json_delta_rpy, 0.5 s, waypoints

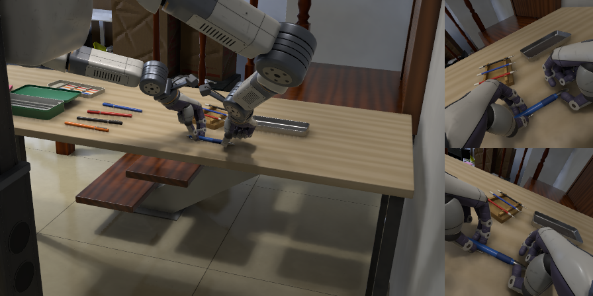R 523 -301 8, 12 29 -95, 99 -7 10, 10, tips 18 29 106, 18 65 108, 6 43 74, -10 40 66, -22 39 59. L 528 -209 15, -4 -30 -95, -98 18 -1, 6, tips 17 -35 124, 24 -57 125, 6 -56 123, -10 -43 56, -22 -42 51. Base. Camera -862 -676 603, 88 25 -39, 29 -96 4

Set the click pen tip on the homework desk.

{"right": {"position": {"x": 1.9, "y": 0.6, "z": -14.0}, "rotation": {"roll": 0.0, "pitch": 0.1, "yaw": 0.0}, "thumb": {"thumb_x": -1.0, "thumb_y": -0.7, "thumb_z": 0.7}, "index": {"index_x": -0.4, "index_y": 0.1, "index_z": 0.0}, "middle": {"middle_x": 0.0, "middle_y": 0.0, "middle_z": 0.1}, "ring": {"ring_x": 0.0, "ring_y": 0.0, "ring_z": 0.1}, "little": {"little_x": 0.2, "little_y": 0.1, "little_z": 0.0}}, "left": {"position": {"x": -0.7, "y": 2.1, "z": -21.9}, "rotation": {"roll": 0.7, "pitch": 0.7, "yaw": 0.4}, "grip": 0.00, "thumb": {"thumb_x": 0.1, "thumb_y": -20.9, "thumb_z": -7.1}, "index": {"index_x": -2.6, "index_y": 9.4, "index_z": -3.5}, "middle": {"middle_x": -0.4, "middle_y": 5.9, "middle_z": -0.9}, "ring": {"ring_x": -0.2, "ring_y": 0.4, "ring_z": -0.3}, "little": {"little_x": 0.4, "little_y": 0.0, "little_z": -0.1}}, "base": {"forward": 0.0, "left": 0.7, "turn_left": 0.0}}
